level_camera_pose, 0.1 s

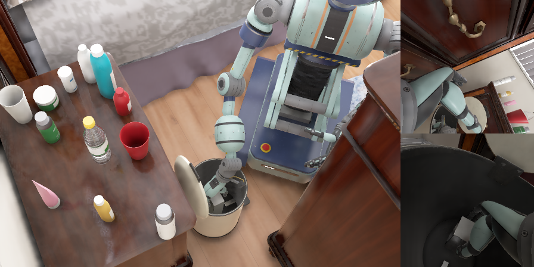R 114 1816 649, 19 98 -6, -88 14 -45, 65, tips 15 7 124, 21 87 126, 4 87 125, -12 87 122. L 408 1376 683, -100 -7 -3, -1 -26 97, 96, tips 15 12 123, 21 -106 124, 4 -106 125, -13 -107 122. Camera 2029, 2 88 47, 100 -2 0
R528954412519598494412514455065t500500500i500500500m500500500r500500500 L602844421400493497499474597096t500500500i500500500m500500500r500500500

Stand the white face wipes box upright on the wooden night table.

R528956412519598494412514455053t500507501i500497500m500498500
